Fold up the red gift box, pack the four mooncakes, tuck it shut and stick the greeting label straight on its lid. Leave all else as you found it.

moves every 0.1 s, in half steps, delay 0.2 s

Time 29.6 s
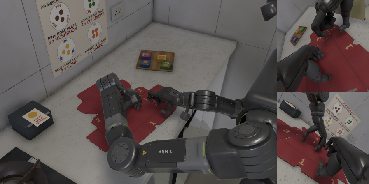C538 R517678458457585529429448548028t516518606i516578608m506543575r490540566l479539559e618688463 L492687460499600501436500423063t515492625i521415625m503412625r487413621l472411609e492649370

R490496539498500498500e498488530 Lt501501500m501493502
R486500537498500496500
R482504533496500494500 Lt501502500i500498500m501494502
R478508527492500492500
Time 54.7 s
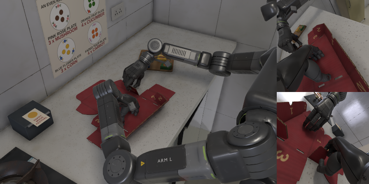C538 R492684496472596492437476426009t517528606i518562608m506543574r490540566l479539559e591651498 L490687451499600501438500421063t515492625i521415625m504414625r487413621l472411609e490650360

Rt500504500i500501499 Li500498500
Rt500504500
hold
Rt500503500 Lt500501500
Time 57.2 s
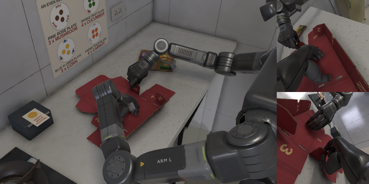C538 R495682497459591501442475423000t517542604i519556607m507544564r491541557l479540552e598654500 L490687451500600501438501421064t515493624i521414625m504414625r487413621l472411609e490650359

R526494473516496529500t504514491r500502499l500501500 Lt499500501
R526498473509494519500
R526502473501494510500 Li500501500
R523506475500496506500
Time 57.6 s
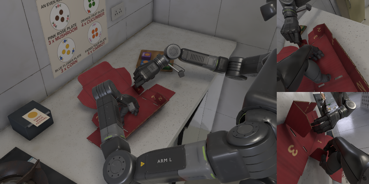C538 R499679493440579512449474418000t516542604i519556608m507545563r490543556l478542551e613661500 L490687451500600501438501421064t515493624i521414626m504413626r487413621l472411609e490650360

R524510473500496504500 Li500500499
R524514473
R521518475502498502500 Lm498491501
R517522479t505512494i503485489
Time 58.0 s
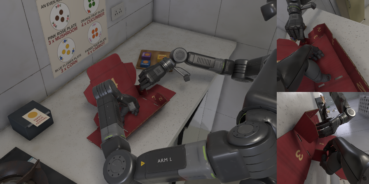C538 R504681489437577511451472417000t516542603i519556608m507545563r490543556l478542551e619663499 L490687451499600501438500421064t515493625i521414625m504413625r487413621l472411609e490650360

R515522481
R509518486500498500500
hold
Rt505511495i503485487 Lt500501500m498492502
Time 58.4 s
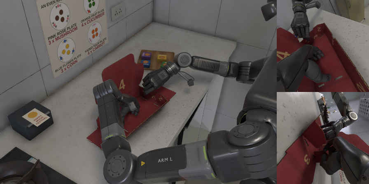C538 R508684486436576512452472417000t516543602i519557608m507545563r490543556l478542551e623664498 L490687451499600501438500421064t515493625i521414625m504413625r487413621l472411609e490650360

Li500500501
Rt505510496i503486489
R490498501t502505499i501493496
R481488509498498496500t500500501i501500500 Lt500500499
R477484515496500494500t500499500i500501500
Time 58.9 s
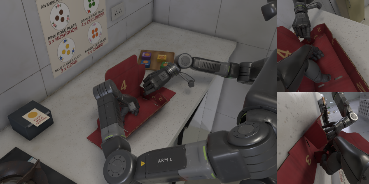C538 R508684486435575512452472417000t516542602i518557608m507545563r490543556l478542551e624664498 L490687451499600501438500421064t515493625i521414626m504413625r487413621l472411609e490650360

R475486519t500498500i501501499
R477490519498500496500t500497501i500502499 Li501499500
R481490517t500496501i500504500 Lm499494502
R493478512500500498500t500490502i499509500m500499505r500498504l501498503 Lt501500501
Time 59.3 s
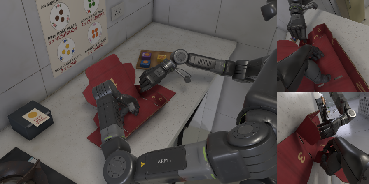C538 R503681489438577511451472417000t516541603i519558608m507545563r490543556l478542551e619663499 L490687451500600502438501421064t515493624i521414626m504412625r487413621l472411609e490650359

R508464506t500483502i498513499m500498507r500499504l500499503
R518450503t499480504i498516499m500498507r500498507l500499504
R522450501t499486502i498511500m500500506l500499502
R516464499t499492501m500501504r500500504l500500502 Lm499495501
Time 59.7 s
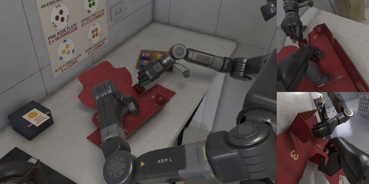C538 R504674491439578510451473417019t516523606i517573607m507543569r490541560l478541554e617660501 L490687451500600501438501421064t515493624i521414626m504412625r487413621l472411609e490650360

R506484500t500497500m500501503r500500502l500500502
Rt501499500r500500502 Li500499499
Rl500500502
Rr500500501 Lm498496502
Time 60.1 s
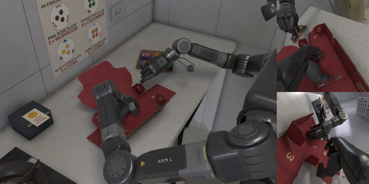C538 R506669490439578510451473417030t515516607i516578608m507544574r490540565l478540557e619658503 L490687451499600501438500421064t515493624i521414625m504412625r487413621l472411609e490650360

Rr500500501l501499502
hold
R496500500 Li500501500
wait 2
R504470502494504496500 L500504498
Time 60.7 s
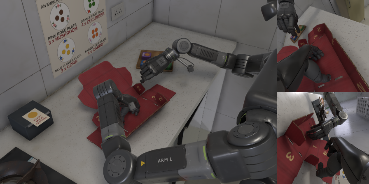C538 R506669490439578510451472417030t516516607i516578608m507544574r490540566l479539559e618658503 L490687451499600501438500421065t515493624i521414625m504413625r487413621l472411609e490650360

R510448505489508489500 L506482504i500500501
R519460509483514483500 L523480523m500496502
R530492508479516479500 L542486541m501501500
R534512508477518477500 L546502541m501504499
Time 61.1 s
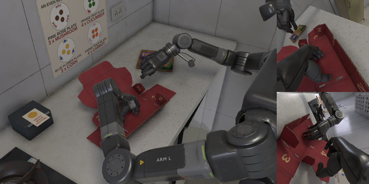C538 R508663492445583508445470422030t516516607i516578608m507544574r490540566l479539559e618654505 L491685453499600499438499421066t515493625i521414625m502409627r487413621l472411609e490649362

R534516508477518477500 L536512534m501504498
R532518508477518477500 L519528517
R532520508477518477500 L506534504
R533526510477520475500 L500530496
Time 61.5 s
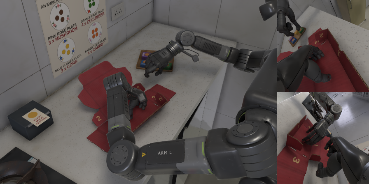C538 R515666493458591501432469434030t516516607i516578608m507544574r490540566l479539559e621653506 L498687460499600498438498421064t515493625i521414626m504413626r487413621l472411609e492649368

R533536514480518473500
R535554524488514471500 Li499497500
R534572530498512468500e514492505
R532586536508506468500e508494504 Lt500499500i499496500m500498501
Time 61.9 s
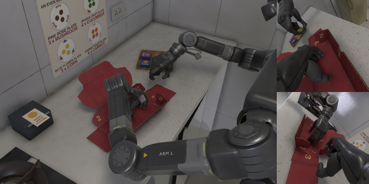C538 R523674496477597491418475449030t516516607i516578608m507544574r490540566l479539559e627652507 L499687461500600501438500421063t515493624i521416625m504415625r487413621l472411609e493650368

R528584536514502473500
R517556521509500483500 Li499495500
R506522508
Li499494500m500497501
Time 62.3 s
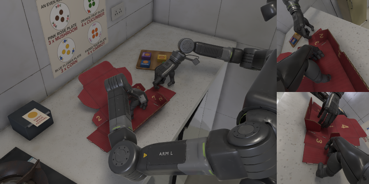C538 R530690503495600497413494451030t516516607i516578608m507544574r490540566l479539559e627652507 L499687461500600501438500421063t515493624i521416625m504415625r487413621l472411609e492651368

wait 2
Lt500498500i499493500
R498502500 Li499493501m500497502
R494510496500500502500
R492520492
R489516487498500502500 Li499492500
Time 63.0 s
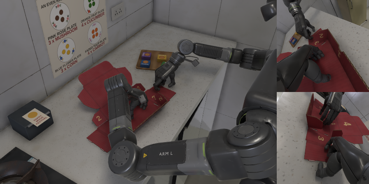C538 R530691503495600497413495451030t516516607i516578608m507544574r490540566l479539559e627652507 L499687460500600501438501421063t515493624i521415626m504414625r487413621l472411609e492651368

R487508487498500504500
R491502489491500514500 Li499492499m501497501
R494494492484500525500 Lt500499501
R496484496480500533500 Lt500499501i499491499
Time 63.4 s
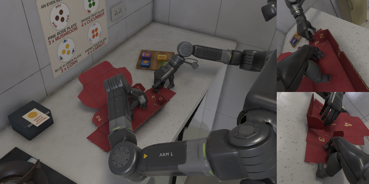C538 R529692501492600497413492451032t515514607i516578608m507544574r490540566l479539559e628654506 L499687460500600501438501421063t515492624i521415626m504414626r487413621l472411609e492651368

R496478498480500531500 Li501501500
R500488502493500510500 Li501504500m500494502
R502506504509500484500t502503499 L496528492496502500500i501505500
R500522504518500469500t502503499 Lt499496500i501506500m500493502
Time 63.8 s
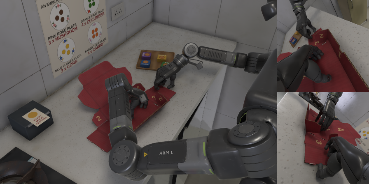C538 R529688501474595485417470453032t515514608i516578608m507544574r490540566l479539559e634656504 L499687461499600500439500421067t516495625i520408625m505416625r487413621l472411609e492651368

R494526500518500467500t501501499 Li500506500
R490518493511500479500t499499500
R489510487502500494500 Li500505500m499494502
R493502490493500512500 Li500505501
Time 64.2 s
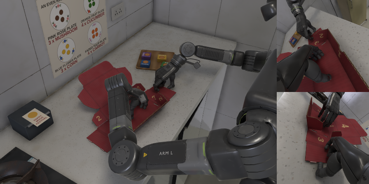C538 R529692502493600496413492451030t517516607i516578608m507544574r490540566l479539559e627653506 L499687461499600500438500421065t516493625i521412625m504415625r487413621l472411609e492650369

R494496494484500525500 Lt499496500m499493503
R496492496482500527500
R496490498487500523500 Lm500491502
R496490498489500519500
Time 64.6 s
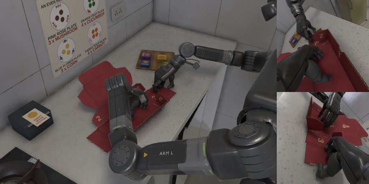C538 R529691501486599493414484451032t515514607i516578608m507544574r490540566l479539559e629654505 L499687461499600501438500421064t515494625i521413625m504415625r487413621l472411609e492651369

R496488496489500519500t501503499 Lt498495500
R496486496487500519500 Lm499490502
R496484496487500519500
R496484496489500519500 Li500505500
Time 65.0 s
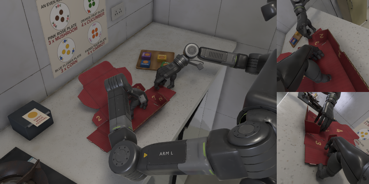C538 R528689500470594484418466454032t515514608i516578608m507544574r490540566l479539559e635657503 L499687461500600501438500421064t515494625i521413626m504415625r487413621l472411609e492651368

R494482496489500519500t502503499 Lt498495500m499489502
R491470489489498519500 Lt498494500
R485456483489496517500e498502498 Lt498494499
R479448475493494512500e490494505
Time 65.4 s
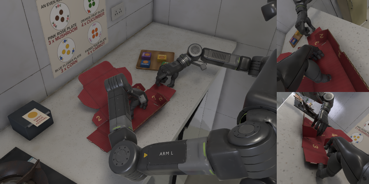C538 R528685500459588477423453457031t515515607i516578608m507544574r490540566l479539559e637660500 L499687461500600501438500421064t515494625i521414626m504415625r487413621l472411609e492651368

R474450470496494504500 Lm499488502
R468452464498492502500
R464452458498490502500 Lt500497500
R459454451500490500500t501500500 Lt500498500m499488501
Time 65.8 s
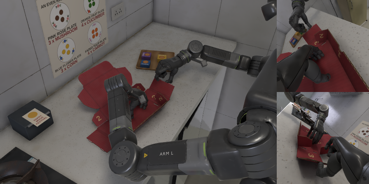C538 R525675496454584472428446456029t516517606i516578608m507544574r490540566l479539559e635659502 L499687461500600501438501421062t514491624i521413626m504415625r487413621l472411609e493651368

R451460443500488500500t501499501 Lt500499501
R446470435500486500500
R442482430498484500500 Lt500499501
R440494428498484500500t500499500 Lt500500501
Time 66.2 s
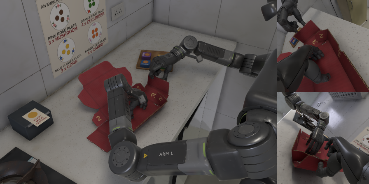C538 R516665484457584468433446449029t517517607i516578608m507544574r490540566l479539559e622658503 L499687461500600501438501421063t514491624i521414625m504412625r487413621l472411609e493651368

R444504431500486500500t499499500 Li500504500m500492502
R463504456t499499500
R489500489500498502500 Lt500501500m500494502
R519496525
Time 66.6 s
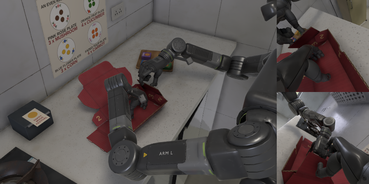C538 R505664470461584463438446443030t516516607i516578608m507544574r490540566l479539559e609660500 L499687461499600501438500421063t515491625i521415625m504411625r487413621l472411609e493650369

R541490551 Lt500502500m500495502
R550482563e547480523 Li500501500m500496502
R550474561t499500500 Lt500502500i500500499
R545460555 Li500499500m500496502
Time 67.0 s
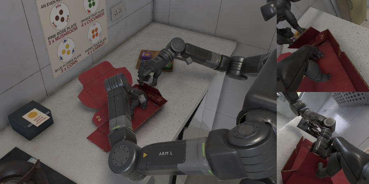C538 R510663476460584463439446443031t516515607i516578608m506544574r490540566l479539559e616658502 L499687461499600501438500421062t515491625i521417625m504411625r487413621l472411609e493650369

R539454546 Lt500502500i500498500
R522468527 Li500497501m499497502
R507486512t501500500 Li500498500
Lt500502500
